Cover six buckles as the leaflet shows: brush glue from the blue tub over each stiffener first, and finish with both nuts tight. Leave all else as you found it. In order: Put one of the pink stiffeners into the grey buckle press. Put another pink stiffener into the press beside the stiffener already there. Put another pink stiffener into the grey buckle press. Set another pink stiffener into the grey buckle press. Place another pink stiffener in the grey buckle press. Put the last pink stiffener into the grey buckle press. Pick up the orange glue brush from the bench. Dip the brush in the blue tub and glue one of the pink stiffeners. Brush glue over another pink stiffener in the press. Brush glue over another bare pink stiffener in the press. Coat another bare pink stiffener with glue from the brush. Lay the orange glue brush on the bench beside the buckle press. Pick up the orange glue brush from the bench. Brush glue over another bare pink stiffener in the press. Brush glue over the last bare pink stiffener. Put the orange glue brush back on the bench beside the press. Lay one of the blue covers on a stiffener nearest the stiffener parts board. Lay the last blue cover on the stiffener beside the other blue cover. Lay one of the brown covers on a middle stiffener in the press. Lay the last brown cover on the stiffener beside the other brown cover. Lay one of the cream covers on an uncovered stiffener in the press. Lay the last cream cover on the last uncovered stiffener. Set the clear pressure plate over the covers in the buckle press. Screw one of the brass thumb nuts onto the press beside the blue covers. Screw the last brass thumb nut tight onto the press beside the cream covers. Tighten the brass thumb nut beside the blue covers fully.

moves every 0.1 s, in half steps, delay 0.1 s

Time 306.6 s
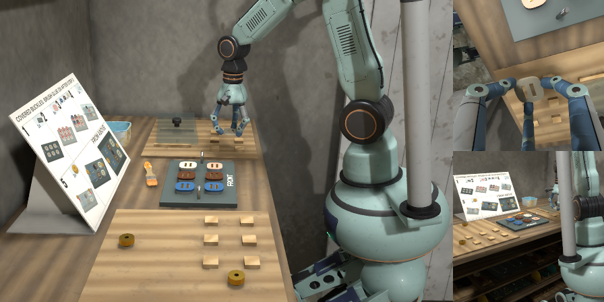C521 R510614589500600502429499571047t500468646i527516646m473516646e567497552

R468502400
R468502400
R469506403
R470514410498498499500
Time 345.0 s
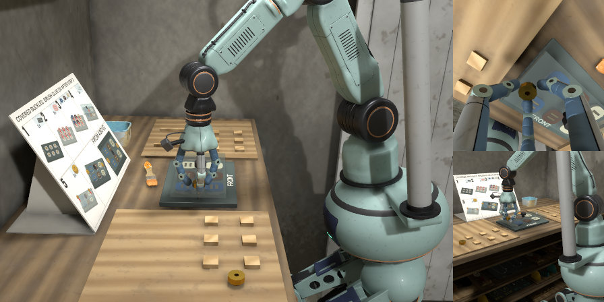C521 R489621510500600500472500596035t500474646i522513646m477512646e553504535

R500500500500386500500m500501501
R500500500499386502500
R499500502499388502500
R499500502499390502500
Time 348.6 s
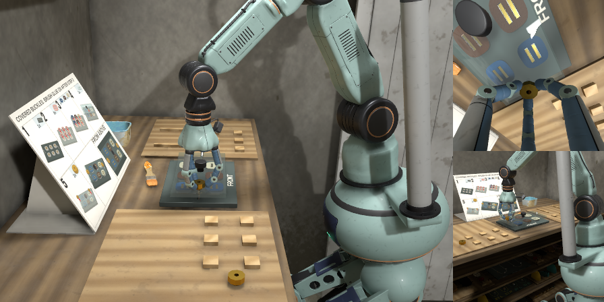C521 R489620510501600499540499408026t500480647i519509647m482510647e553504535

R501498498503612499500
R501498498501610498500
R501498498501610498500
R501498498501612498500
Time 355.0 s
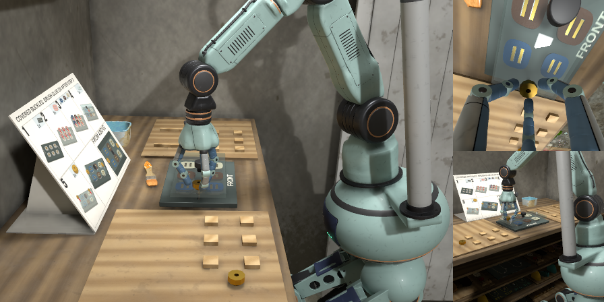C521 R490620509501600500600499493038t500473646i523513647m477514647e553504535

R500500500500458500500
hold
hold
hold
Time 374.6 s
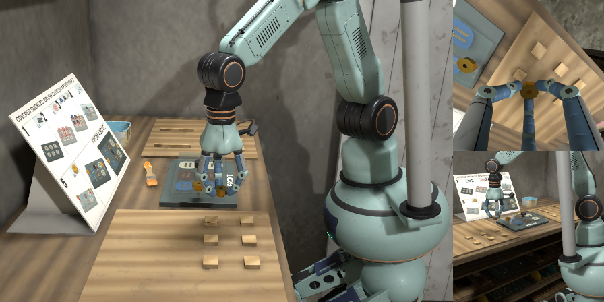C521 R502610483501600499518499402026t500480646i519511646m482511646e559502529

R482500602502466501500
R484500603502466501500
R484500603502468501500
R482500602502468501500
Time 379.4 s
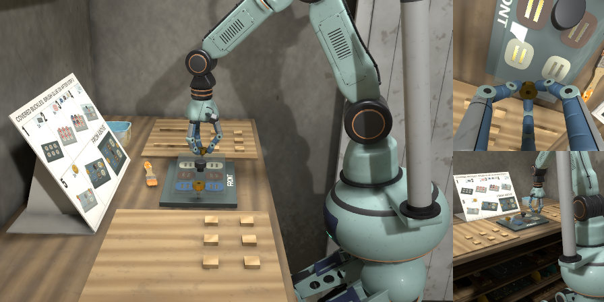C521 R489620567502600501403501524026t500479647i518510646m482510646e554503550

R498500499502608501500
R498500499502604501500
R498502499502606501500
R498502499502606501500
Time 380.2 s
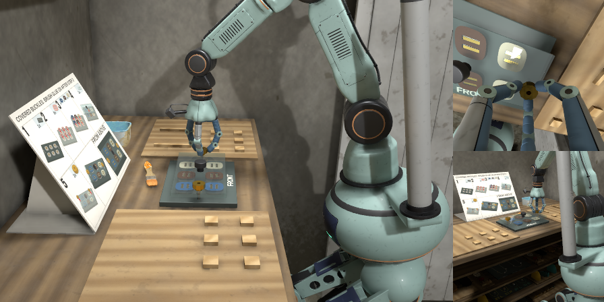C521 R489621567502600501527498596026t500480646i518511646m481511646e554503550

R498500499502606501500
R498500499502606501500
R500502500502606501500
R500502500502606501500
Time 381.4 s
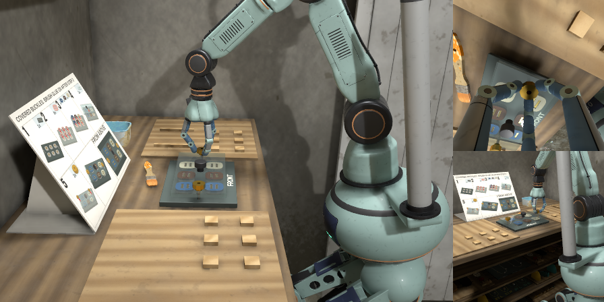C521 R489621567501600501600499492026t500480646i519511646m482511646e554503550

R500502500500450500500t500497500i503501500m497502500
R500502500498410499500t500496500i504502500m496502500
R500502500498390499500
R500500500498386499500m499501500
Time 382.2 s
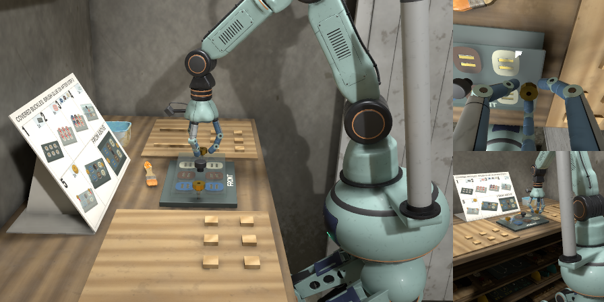C521 R489621567502600500533499594037t500474647i523513646m477513647e554503550

R500500500500386500500
R500500500498388499500
R500500500498388499500
R500500500497388501500
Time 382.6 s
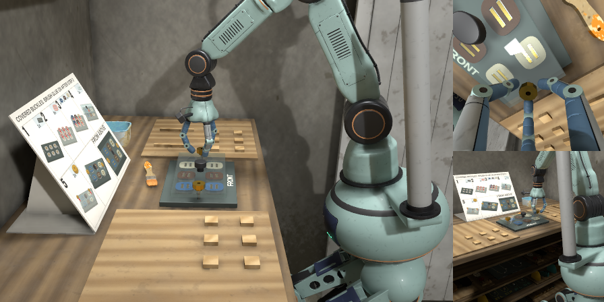C521 R489621567502600501450500587037t500474647i523513646m477513647e554503550

R500500500497390501500
R500500500500388500500
R500500500500386500500
R500500500498388499500
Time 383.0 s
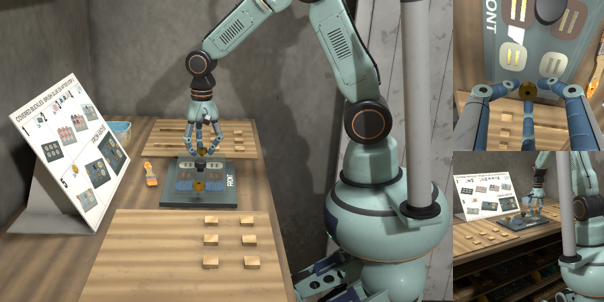C521 R489621567501600501402501521037t500474647i523513646m477513647e554503550

R500500500498388499500
R500500500500388500500
R500500500500388500500
R500500500498388499500
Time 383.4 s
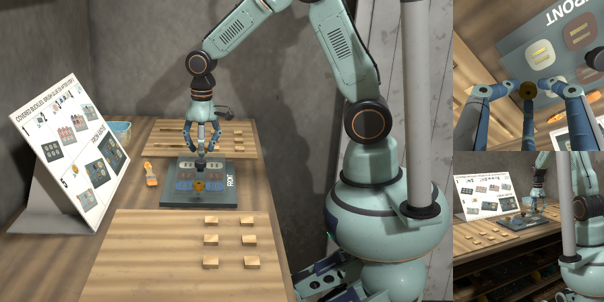C521 R489621567501600501420502440037t500474647i523513646m477513647e554503550

R500500500498388499500
R500500500498388499500
R500500500500388500500
R500500500499386502500
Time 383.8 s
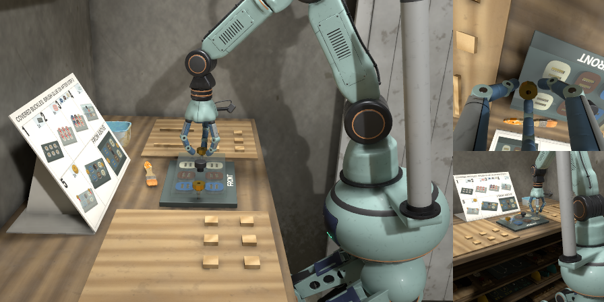C521 R489621567502600501492501400037t500474647i523513646m477513647e554503550

R500500500498388499500
R500500500498388499500
R500500500498386499500
R500500500499396502500
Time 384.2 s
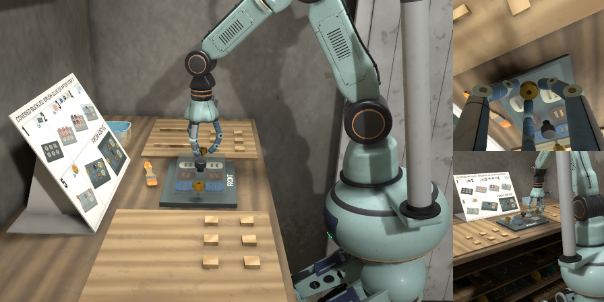C521 R489621567502600501569499428037t500474647i523513646m477513647e554503550

R500500500499434502500
hold
hold
R500500500500500500500
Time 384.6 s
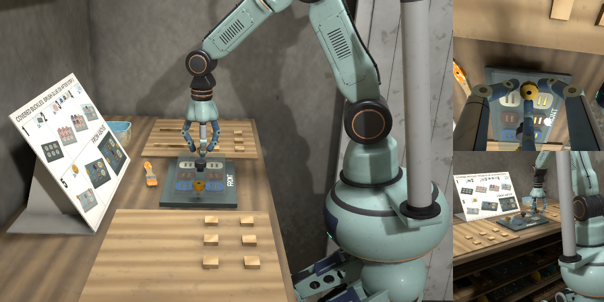C521 R489621567501600501592499461037t500474647i523513646m477513647e554503550

hold
Rt500505500i496498500m505497500
R500498500500502500500
R500498500500504500500t500505500i496498500
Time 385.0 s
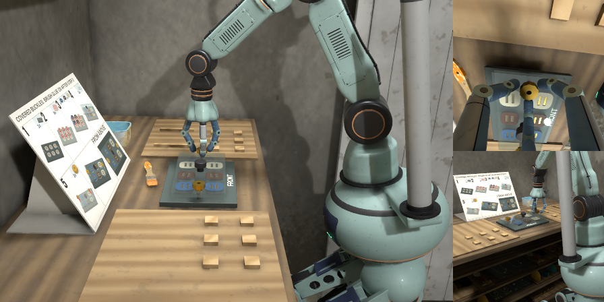C521 R489621567501600501592499461033t500476647i522512646m478512647e554503550

R500498500500512500500t500505500i498499500m505497500
R500498500500526500500t500501500i500500499m505497500
R502498501501560498500t500504498i495497498m504497498
R502498501501592498500t500507496i490494495m508495495
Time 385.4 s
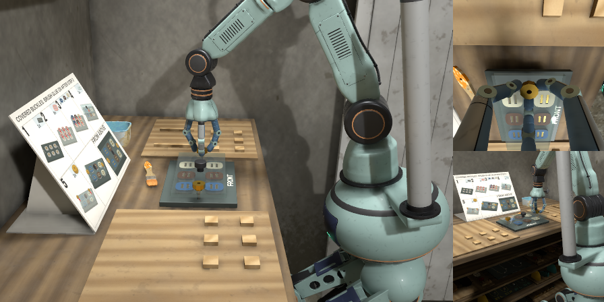C521 R489620567501600500584499446029t500478648i521512647m482511648e554503550

R502500501502608501500t500510496i489494496m510494494
R502500501502610501500t500511495i489494495m511493494
R500498500500610500500t500511495i488493494m512492493
R500498500500612500500t500512495i488492494m513492493
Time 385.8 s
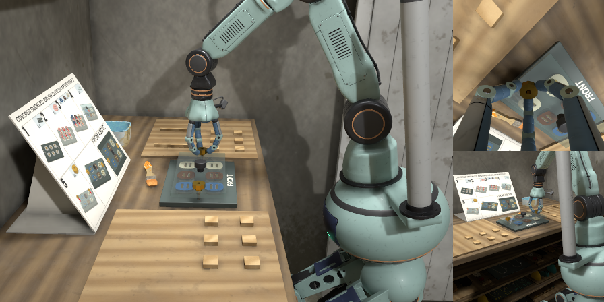C521 R489621567501600501521500402026t500479647i518511646m482510646e554503550

R500498500500612500500
R500498500500610500500
R500498500501612498500
R501498498501612498500
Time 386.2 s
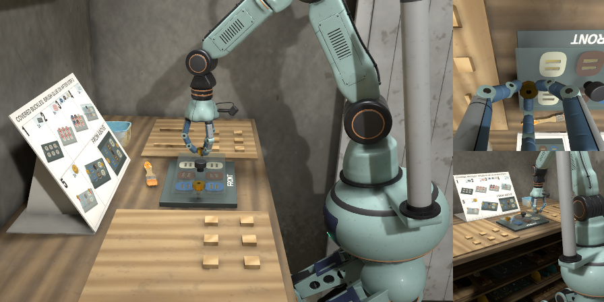C521 R489621567501600500441501419026t500479647i519511646m483510646e554503550

R501498498502612501500
R501498498502610501500
R501498498500612500500
R501498498500612500500
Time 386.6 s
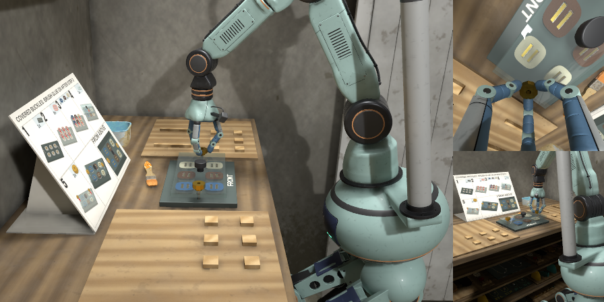C521 R489621567501600500400501491026t500479647i518511646m482510646e554503550

R501498498500610500500
R499498497502612501500i489491495
R498496499502612501500
R498496499500610500500
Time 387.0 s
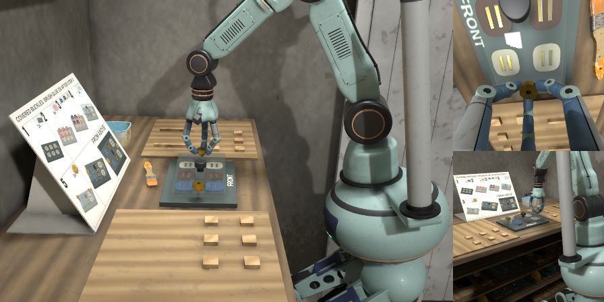C521 R489621567501600501426500568026t500479647i518511646m482510646e555503550

R498498499500610500500
R498498499500610500500
R498498499502610501500
R498498499502612501500
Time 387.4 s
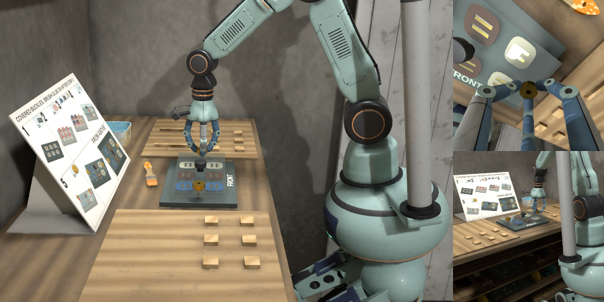C521 R489621567501600501501499600026t500479647i518511646m483510646e555503550

R498496499500610500500
R498496499500610500500
R497498501501612498500
R497498501502612501500
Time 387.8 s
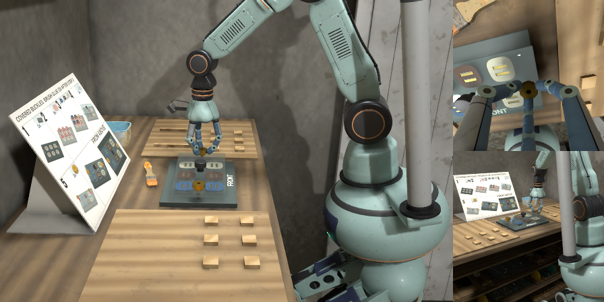C521 R489621567501600501574499567026t500479647i519511646m483510646e555503550

R497496501502612501500
R499496502500602500500
R499498502500564500500
R499496502500524500500
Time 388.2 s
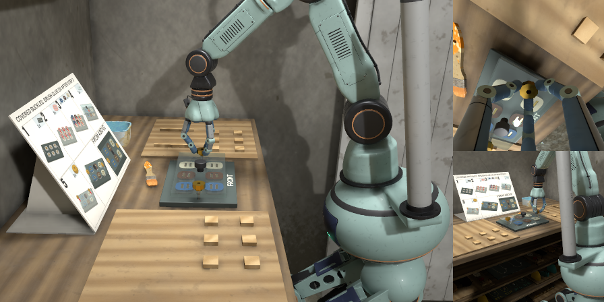C521 R489621567501600501600499496026t500479647i519511646m483510646e554503550

hold
Ri489491494m512491493
Rt500509496i492493496m509493495
R499496502500496500500t500503499i497498499m503498499
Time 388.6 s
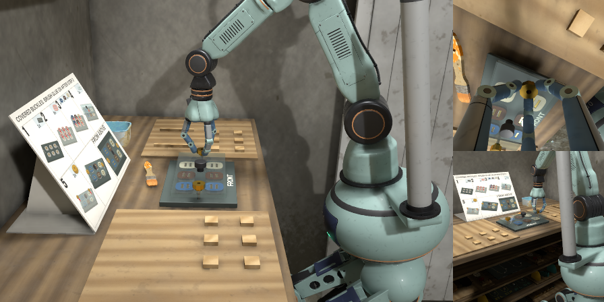C521 R489621567502600501600498491026t500479647i519511646m482510646e554503550

R499496502500488500500t500499500i501501500m499501500
R500498500500450500500t500497500i503501500m498502500
R500498500500408500500t500495500i504501500m497502500
R500500500499390502500
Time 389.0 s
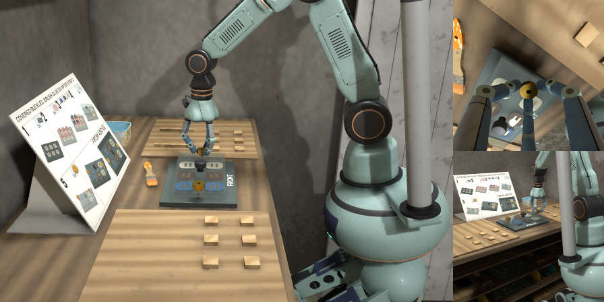C521 R489620567502600501598498517031t500477647i521512647m480511647e554503550

R500500500497388501500
R502500501498388499500m498501500
R500500500500388500500
R500500500500388500500
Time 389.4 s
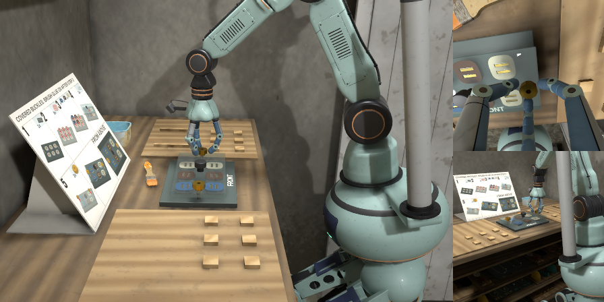C521 R489620567501600501552499585036t500473647i523513647m478513647e555503550

R500500500498388499500
R500500500498388499500
R500500500498386499500
R500500500497388501500
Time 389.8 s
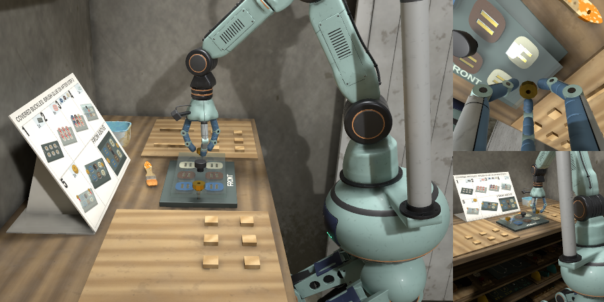C521 R489620567501600501470500595037t500473647i523513647m477513647e555503550

R500500500497388501500
R500500500500388500500
R500500500500386500500
R500500500498388499500
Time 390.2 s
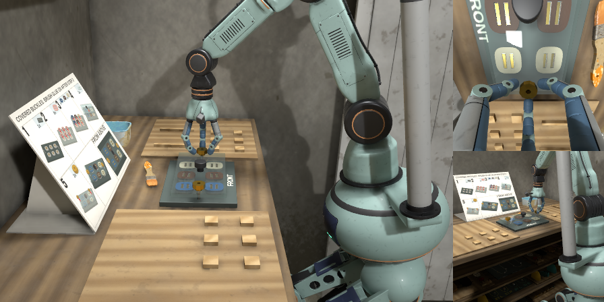C521 R489620567501600501409501541037t500473647i523513647m477513647e555503550

R500500500498388499500
R500500500500388500500
R500500500499388502500
R500500500498388499500
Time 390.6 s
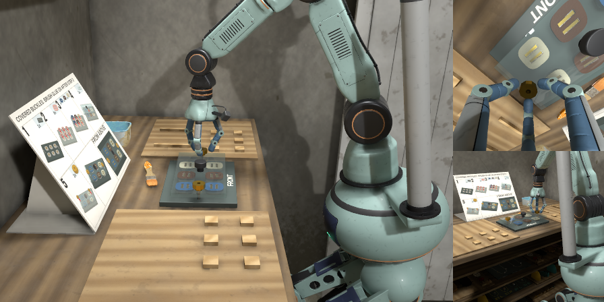C521 R489620567501600501409502458037t500473647i523513647m477513647e554503550

R500500500498388499500
R500500500500386500500
R500500500499388502500
R500500500498388499500
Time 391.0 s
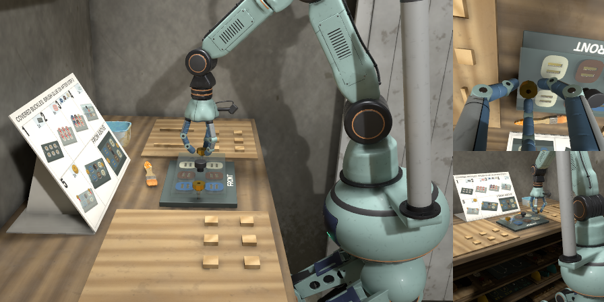C521 R489620567502600501471501404037t500473647i523513647m477513647e554503550

R500500500498388499500
R500500500500388500500
R500500500499388502500
R500500500497388501500
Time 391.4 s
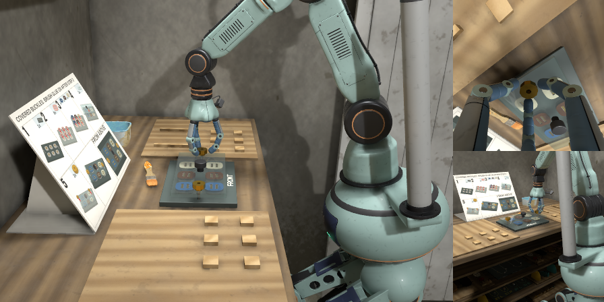C521 R489620567502600501553500415037t500473647i523513647m477513647e554503550

R500500500500396500500
R500500500500436500500
R500500500500476500500
hold
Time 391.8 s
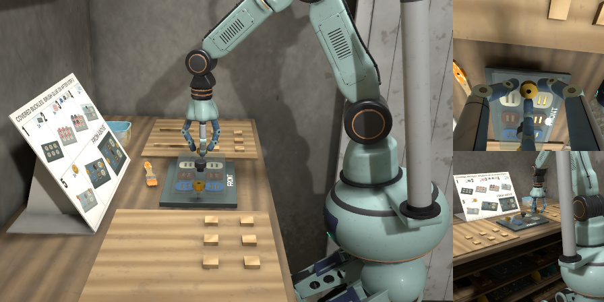C521 R489620567502600501592499460037t500473647i523513647m477513647e554503550

hold
R500500500500502500500t500506500i495498500m505497500
R501500498500504500500
R501502498500512500500t500506500i495497500m505497500
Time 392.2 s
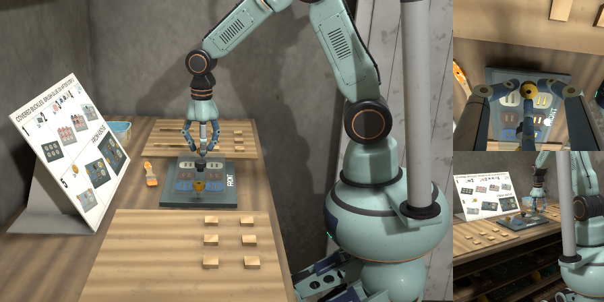C521 R489620567502600501592499460033t500476647i521512647m479512647e554503550

R500502500500526500500i498499500m506497500
R500502500500560500500t500503498i497498498m504498498
R500502500502594501500t500507497i491496496m508495496
R500502500502608501500t500511495i485493493m513492493
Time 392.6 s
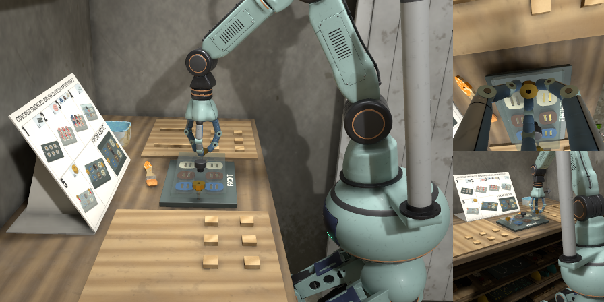C521 R489621567501600501574499433028t500478647i520511647m482511647e554503550

R500500500502610501500
R500500500500610500500t500512495i485493493m513492493
R500500500500612500500i485494493
R500500500502610501500
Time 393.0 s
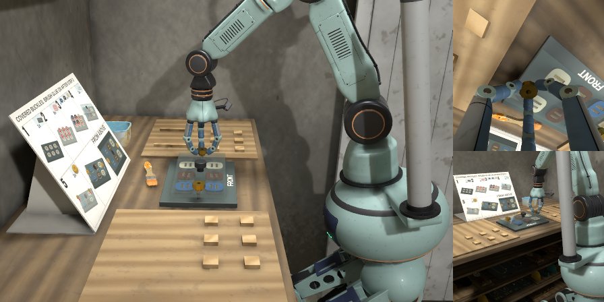C521 R489621567501600501499501400026t500479646i519510646m482510647e554503550

R501500498502612501500
R501500498502612501500
R500500500500610500500
R500500500500612500500
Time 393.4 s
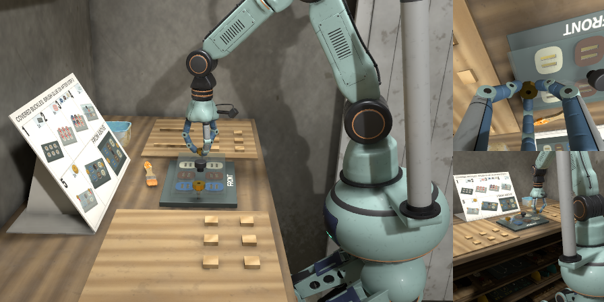C521 R489621567501600501426502433026t500479647i518510646m482510647e555503550

R500500500502612501500
R501498498502610501500
R500498500500610500500
R500500500500610500500i486493494m515492492
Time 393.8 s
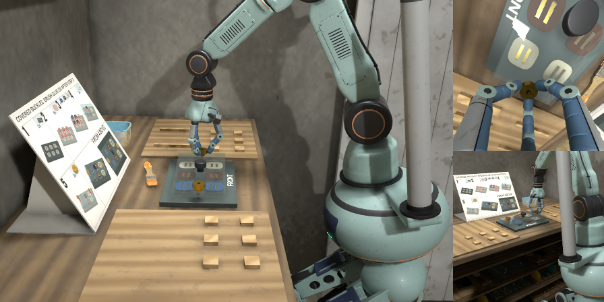C521 R489621567501600501401501511026t500480646i518511646m481510647e555503550

R500500500502612501500
R500498500502610501500
R498498499502610501500
R498500499500612500500
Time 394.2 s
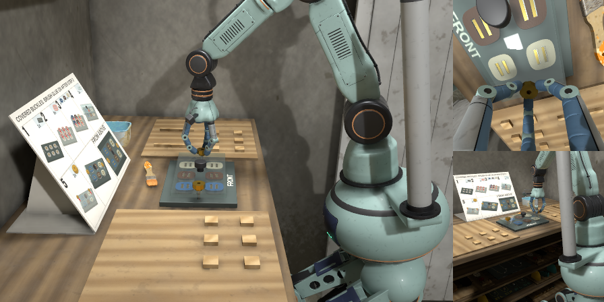C521 R489621567502600501441500581026t500480646i519511646m482510647e554503550

R500498500500612500500
R500498500502610501500
R500498500502610501500
R500498500502612501500
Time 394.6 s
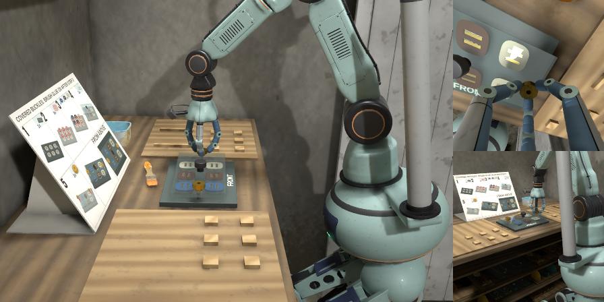C521 R489621567502600501521499598026t500480646i519511646m482510647e554503550

R500498500502612501500
R500498500500610500500
R500498500500610500500
R500498500503612499500
